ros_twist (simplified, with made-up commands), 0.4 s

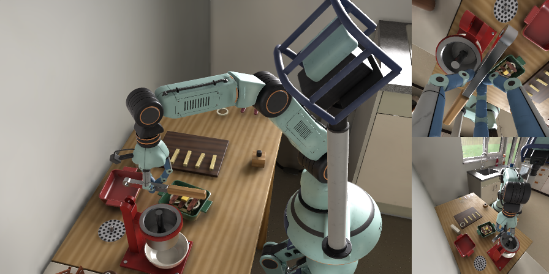R 418 333 252, -1 3 -100, 2 -100 -3, 7, tips 0 -19 146, 4 6 144, -6 6 143. Base. Camera 73 1110 1122, 19 -74 -64, -97 -24 -1

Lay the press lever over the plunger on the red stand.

twist: {linear: {x: -0.030, y: 0.099, z: -0.018}, angular: {x: -0.01, y: 0.00, z: -0.06}}
gripper: {position: 0.012}
thumb: {thumb_x: 0.000, thumb_y: 0.000, thumb_z: 0.000}
index: {index_x: 0.000, index_y: 0.000, index_z: 0.000}
middle: {middle_x: 0.000, middle_y: 0.000, middle_z: 0.000}
cmd_vel: {linear: {x: 0.000, y: 0.000}, angular: {z: 0.000}}
